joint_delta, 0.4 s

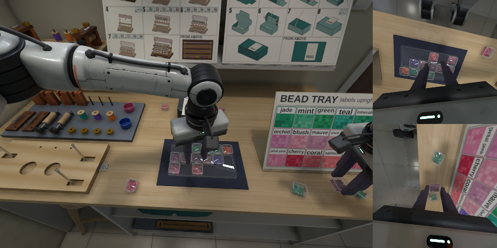R joints 112 82 -117 126 -100 94 139, 333 -418 68, -2 -24 -97, 100 -10 0, 38. L joints 99 8 -102 95 95 -79 -76, 409 -25 65, 4 2 -100, -30 95 0, 40. Torso joints 274. Base. Camera 150 0 483, 69 1 -72, 1 -100 0

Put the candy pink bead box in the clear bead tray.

R523463553587515485210494 L495572507408555493708510 T499 B500500500
